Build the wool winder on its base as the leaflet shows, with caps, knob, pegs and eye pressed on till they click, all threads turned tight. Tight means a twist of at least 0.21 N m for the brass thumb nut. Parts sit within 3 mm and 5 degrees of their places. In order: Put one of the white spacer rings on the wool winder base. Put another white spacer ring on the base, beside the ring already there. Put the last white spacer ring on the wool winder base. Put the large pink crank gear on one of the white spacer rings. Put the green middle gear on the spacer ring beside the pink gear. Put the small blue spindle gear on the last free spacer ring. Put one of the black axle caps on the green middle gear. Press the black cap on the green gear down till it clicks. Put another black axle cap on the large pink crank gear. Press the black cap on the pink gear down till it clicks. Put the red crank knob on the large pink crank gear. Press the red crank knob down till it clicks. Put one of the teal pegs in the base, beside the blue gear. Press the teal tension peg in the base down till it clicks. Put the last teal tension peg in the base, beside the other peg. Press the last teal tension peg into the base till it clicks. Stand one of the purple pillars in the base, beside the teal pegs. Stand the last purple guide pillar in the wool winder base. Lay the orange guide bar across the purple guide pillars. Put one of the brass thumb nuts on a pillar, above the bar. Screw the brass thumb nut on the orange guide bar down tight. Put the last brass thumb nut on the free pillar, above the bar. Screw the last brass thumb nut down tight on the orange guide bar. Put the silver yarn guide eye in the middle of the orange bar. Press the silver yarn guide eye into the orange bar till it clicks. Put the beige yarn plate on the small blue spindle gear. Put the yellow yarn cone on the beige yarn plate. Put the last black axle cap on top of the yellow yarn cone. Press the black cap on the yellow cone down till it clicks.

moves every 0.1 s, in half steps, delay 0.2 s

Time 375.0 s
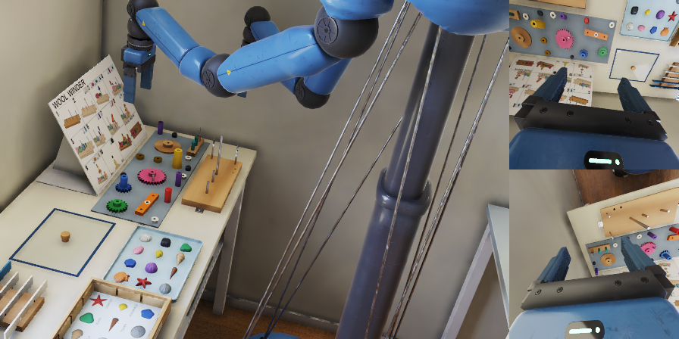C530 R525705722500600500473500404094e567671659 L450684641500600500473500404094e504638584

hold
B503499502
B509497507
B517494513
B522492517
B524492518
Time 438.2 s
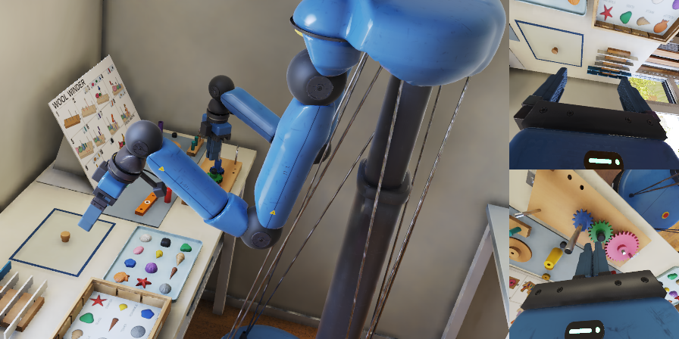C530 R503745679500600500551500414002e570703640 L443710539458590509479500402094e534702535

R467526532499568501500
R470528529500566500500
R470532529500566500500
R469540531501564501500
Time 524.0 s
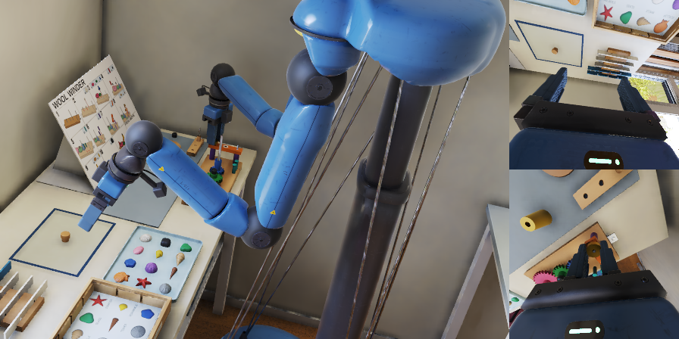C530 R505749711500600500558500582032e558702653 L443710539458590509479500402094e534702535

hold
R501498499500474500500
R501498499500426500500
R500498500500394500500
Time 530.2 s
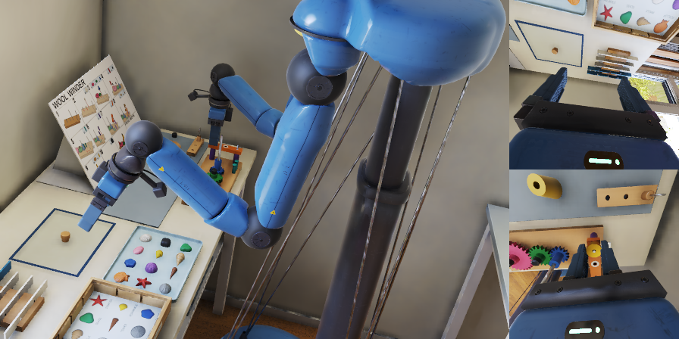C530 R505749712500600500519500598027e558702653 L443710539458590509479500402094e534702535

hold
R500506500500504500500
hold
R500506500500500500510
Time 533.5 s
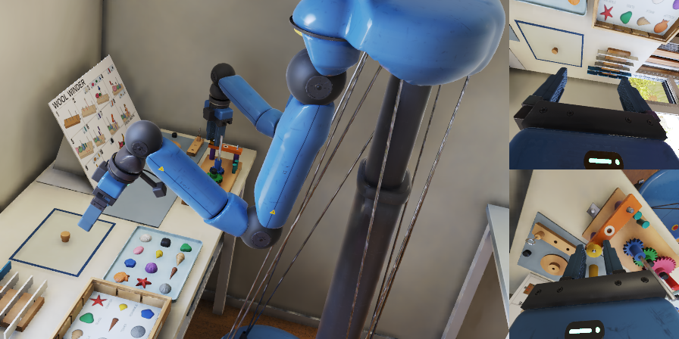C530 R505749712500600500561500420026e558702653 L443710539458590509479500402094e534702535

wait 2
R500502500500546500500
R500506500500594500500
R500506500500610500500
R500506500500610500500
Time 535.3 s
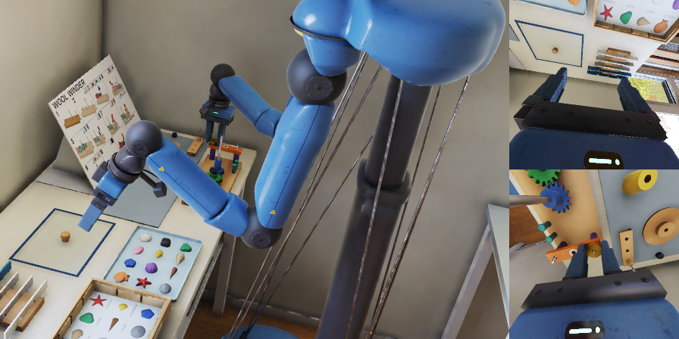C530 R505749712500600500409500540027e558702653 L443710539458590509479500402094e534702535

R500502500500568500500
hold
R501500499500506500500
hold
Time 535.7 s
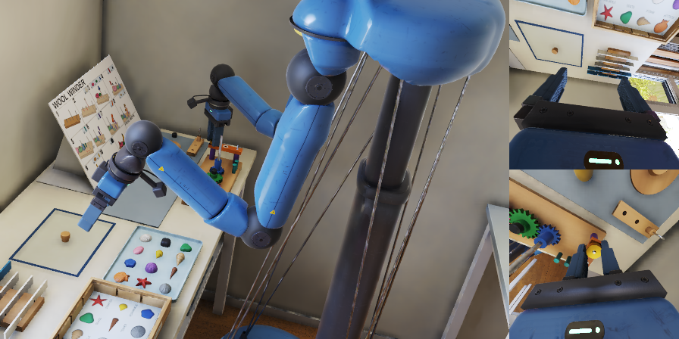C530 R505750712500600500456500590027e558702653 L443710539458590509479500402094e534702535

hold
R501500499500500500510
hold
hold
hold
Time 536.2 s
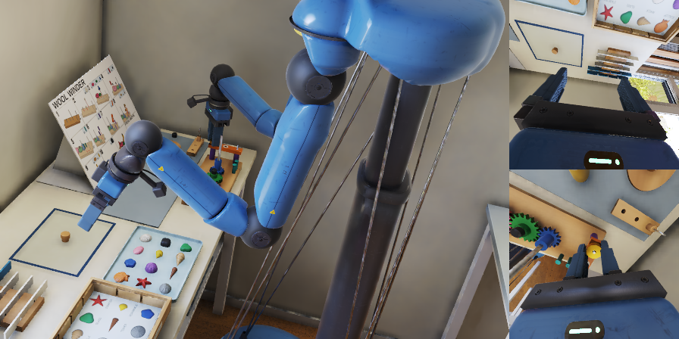C530 R505750712500600500459500591026e558702653 L443710539458590509479500402094e534702535

R499494501
R499472501500498500500
R492452500500494500500
R459460494500476500500
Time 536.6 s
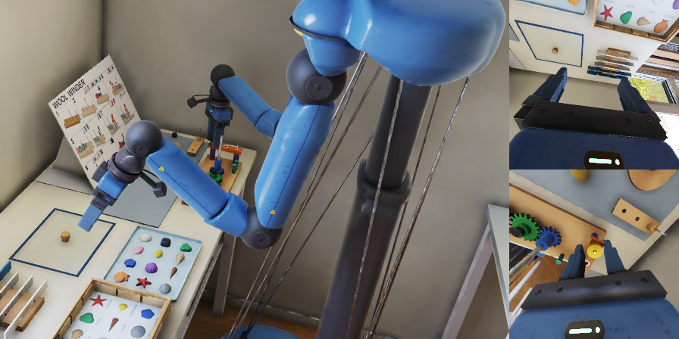C530 R505749711500600500459500591036e558702653 L443710539458590509479500402094e534702535

R425482487500456500500
R410502485500440500500
R409514486500430500503
R413518488500426500500
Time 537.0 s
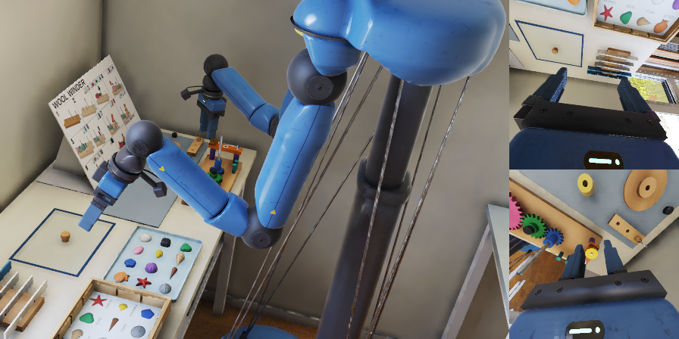C530 R496742710500600500443500582036e552700656 L443710539458590509479500402094e534702535

R422520487499426501500
R426522489499426501500
R426522489500426500500
R423526489501426501500
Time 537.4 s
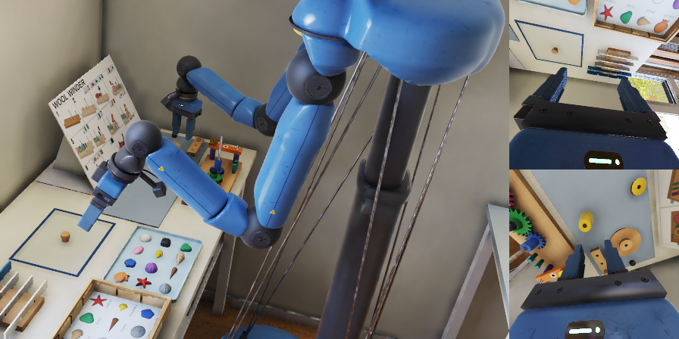C530 R477746707500600500408500540039e541697661 L443710539458591509479500402094e534702535

R420532489500426503500
R419538487500432500500
R420544489500440500500
R445548492499458501500
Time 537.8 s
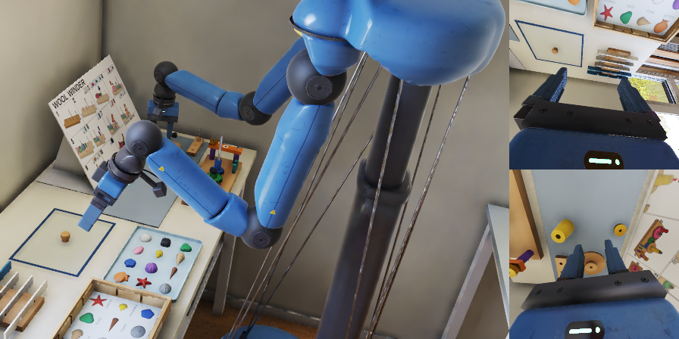C530 R460752705500600500401500484039e529691664 L443710539458590509479500402094e534702535

R472544495500478503500
R490526499
hold
hold
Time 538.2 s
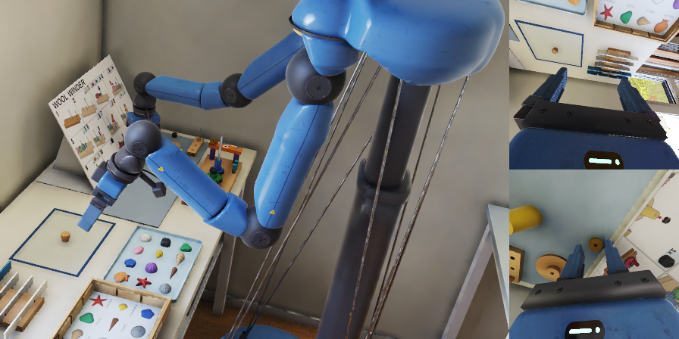C530 R447762703500600500412500453039e516681668 L443711539458591509479500402094e534702535

hold
R500512500
R500522500
R501520501
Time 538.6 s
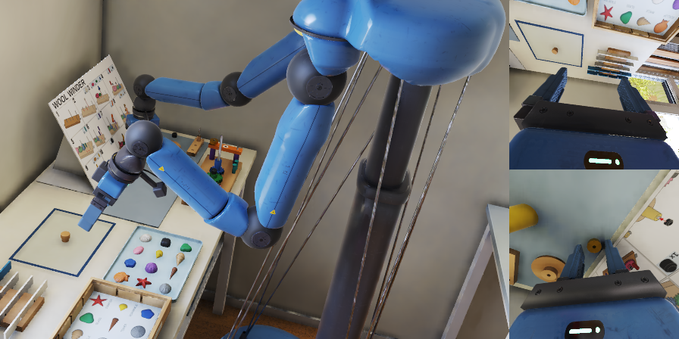C530 R447763703500600500412500453039e516681668 L443710539458590509479500402094e534702535

R501514501
R500508500
hold
hold
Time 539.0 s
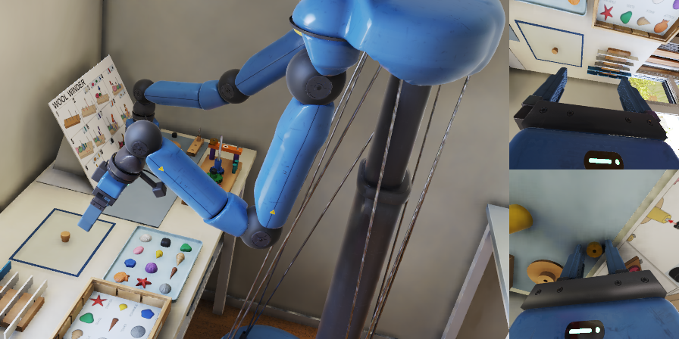C530 R447767703500600500412500453039e514679669 L443710539458590509479500402094e534702535

R500498500500500500461
hold
hold
hold
hold
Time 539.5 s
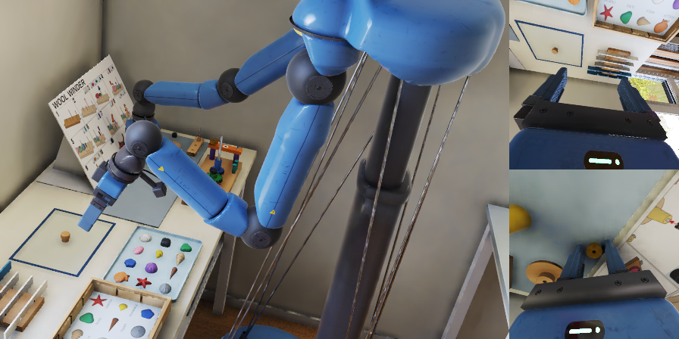C530 R447768703500600500412500453039e513679669 L443710539458590509479500402094e534702535

hold
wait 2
R506472500500490500500
R516442501500478500500
R541434503500460500500
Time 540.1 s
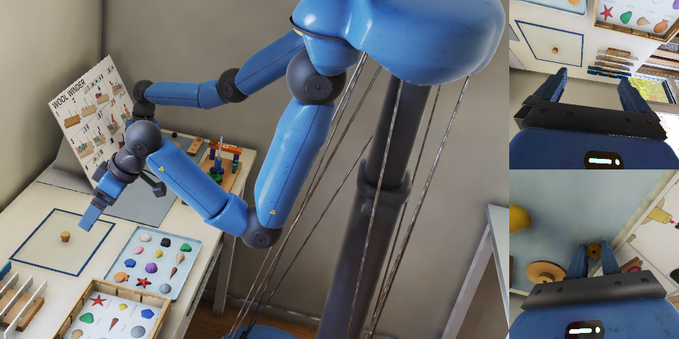C530 R447768703500600500412500453027e513679669 L443710539458590509479500402094e534702535

R565440503501440499500
R577452503500428497500
R575464504500424497500
R570474504499422499500
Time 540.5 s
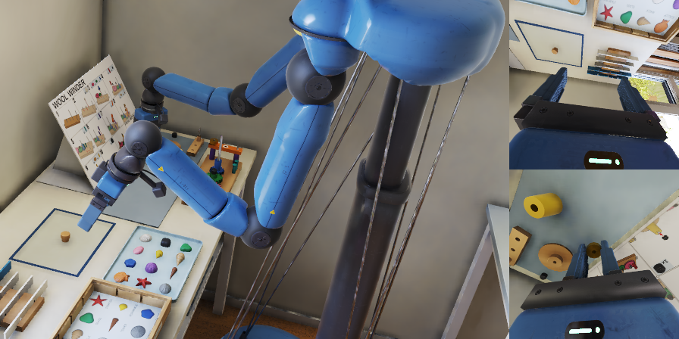C530 R455755704499600501429500429027e525689665 L443710539458591509479500402094e534702535

R568478503499422499500
R565482503501422499500
R564484505501422499500
R562484503501424499500
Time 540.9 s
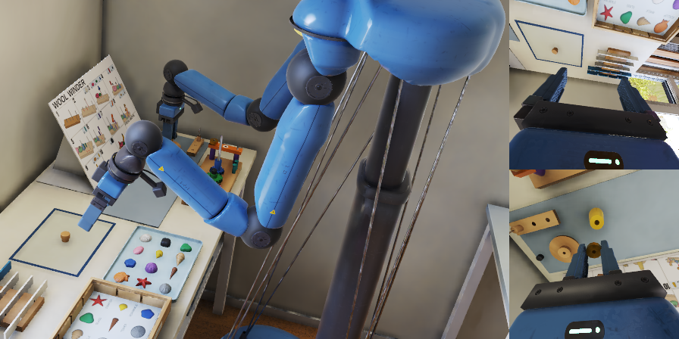C530 R471748704499600500480500402027e538696661 L443710539458590509479500402094e534702535

R562486503500424500500
R562488503500422500500
R562488503500422497500
R564488505501422499500
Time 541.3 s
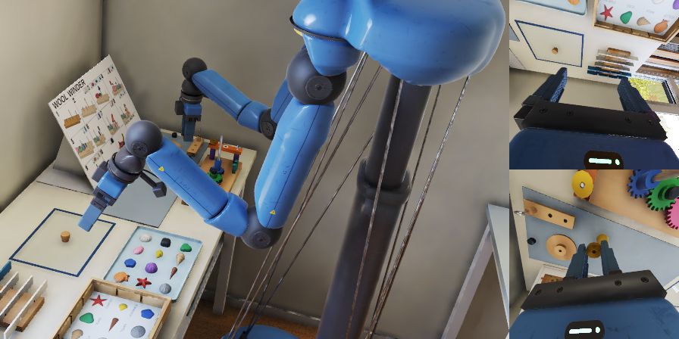C530 R485745705499600500538501407027e547699657 L443710539458590509479500402094e534702535

R567488505500422500500
R571488503500422500500
R577490503501422499500
R585492505501424499500
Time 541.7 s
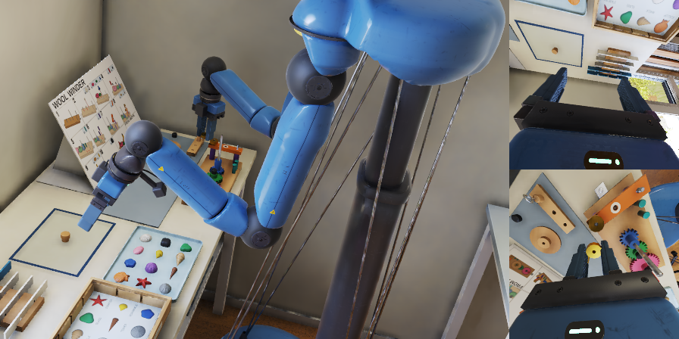C530 R499742706499600500583501444027e556702653 L443710539458590509479500402094e534702535

R591494505500428497500
R575506504500446497500
R552518502500466500500
R528516502500482500500
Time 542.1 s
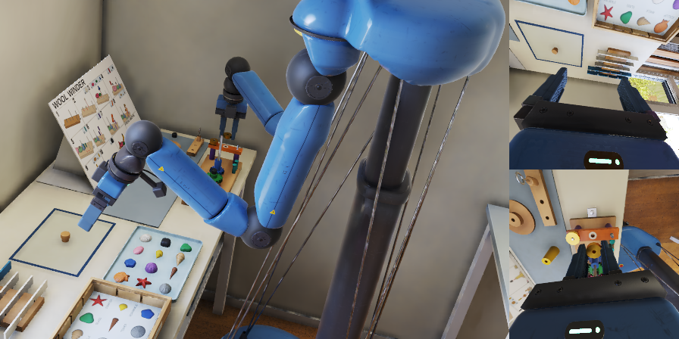C530 R517740707500600500600500498027e565703646 L443710539458590509479500402094e534702535

hold
hold
hold
R500504500
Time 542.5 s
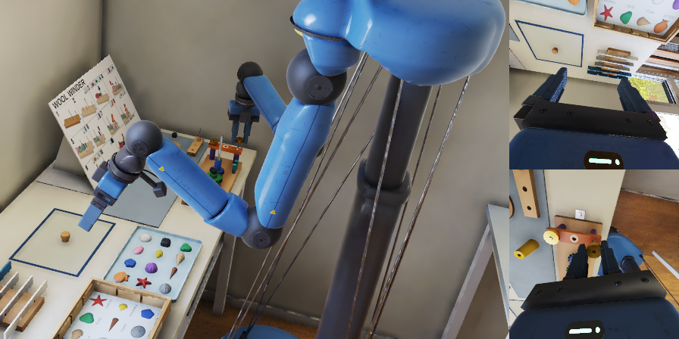C530 R525743707500600500599500514027e567703643 L443710539458590509479500402094e534702535

R500508500
R500510500
R500512500
R500514500
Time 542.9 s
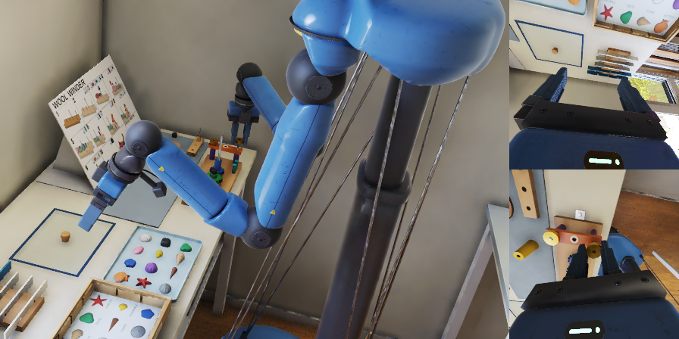C530 R524744707500600500599500514027e567703642 L443710539458590509479500402094e534702535

R500514500
R500514500
R500514500
R500508500
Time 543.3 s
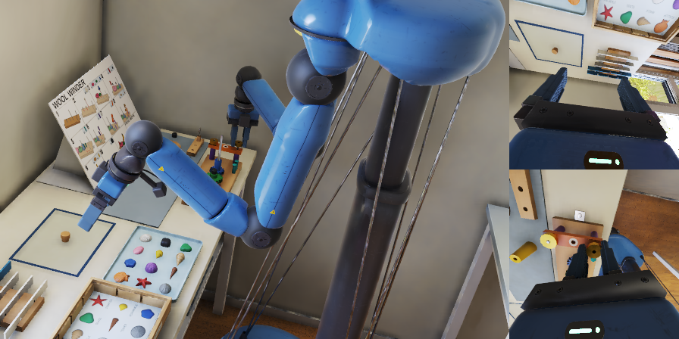C530 R524747707500600500599500514027e568703642 L443710539458590509479500402094e534702535

hold
hold
R500504500500548500500
R500506500500596500500
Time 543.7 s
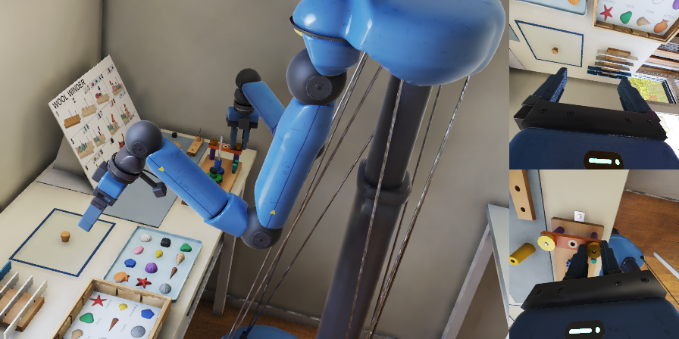C530 R524749707500600500599500514027e568703642 L443710539458590509479500402094e534702535

R500506500500614500500
R500506500500616500500
R500506500500614500500
R500506500500614500500
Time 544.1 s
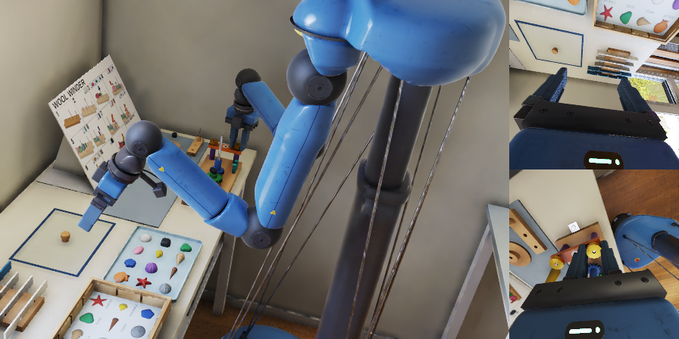C530 R524749707500600500586500449027e568703642 L443710539458590509479500402094e534702535

R500506500500616500500
R500506500500616500500
R500506500501616501500
R500506500501616501500
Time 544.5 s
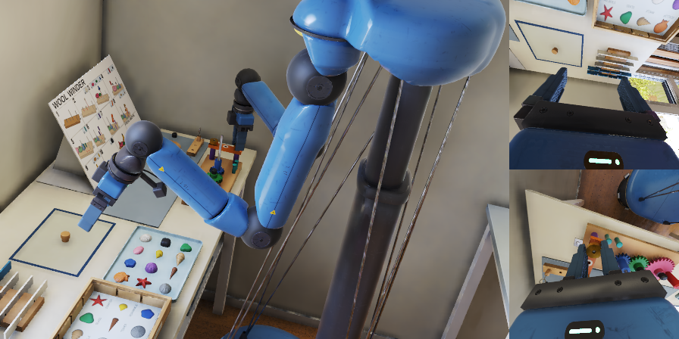C530 R524749707500600500517500402027e568703642 L443710539458590509479500402094e534702535

R500506500500616500500
R500506500499614501500
R500506500499614501500
R500506500500616500500
